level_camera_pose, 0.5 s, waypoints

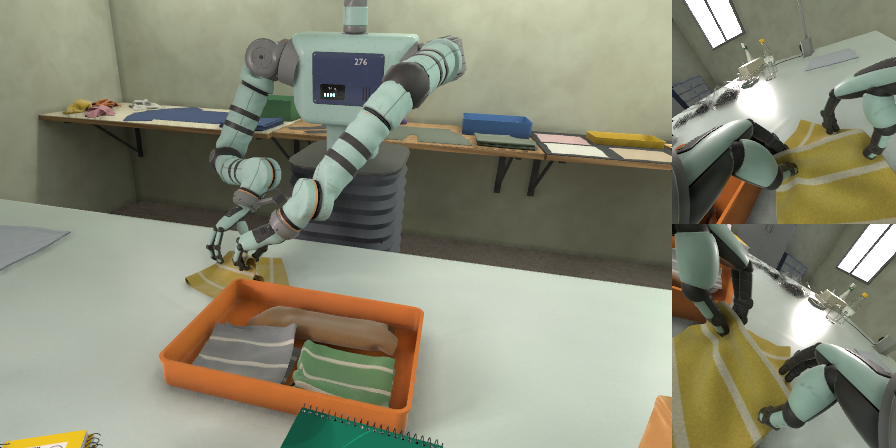R -218 437 890, 9 97 -20, -80 -5 -60, 46, tips 13 10 105, 18 69 105, 3 68 105. L -167 414 811, -23 91 35, 87 4 49, 0, tips 13 -35 103, 17 -48 105, 4 -45 104. Base. Camera 470, 1 37 93, 100 -3 0
R445609472509597480420495440046t500500500i500500500m500500500 L458604453477591535587504549000t500500500i500500500m500500500 B500500500

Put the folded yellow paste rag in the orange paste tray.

R445612472509598480420495440046 L458604453477591535587503549000t505470482i499522488m500510495
